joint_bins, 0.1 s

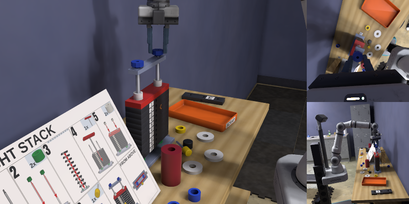R joints 17 12 88 0 79 -119, 532 -140 1142, 1 0 -100, -98 -21 -1, 31. Torso joints 439. Camera 347 801 1378, 19 -90 -39, -98 -21 0

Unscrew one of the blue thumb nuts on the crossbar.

128 128 128 128 128 87 0 128
